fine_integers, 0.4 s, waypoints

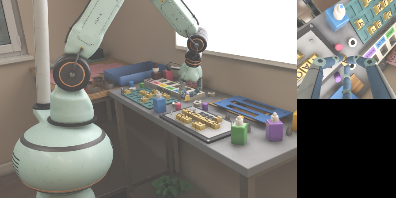R 421 -14 72, 2 41 -91, 92 35 18, 17, tips 0 -19 146, 8 5 142, -17 12 146. Base. Camera -303 -1029 471, 45 84 -31, 86 -50 -9
42112,-1354,7158,-15998,-23964,-5318,1695,0,-1870,14602,847,486,14156,-1728,1184,14578,0,0,0

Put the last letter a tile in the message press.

41908,-11161,7137,-16167,-23992,-4939,197,0,-1178,14345,859,477,14160,-1030,230,14129,18,-42,0
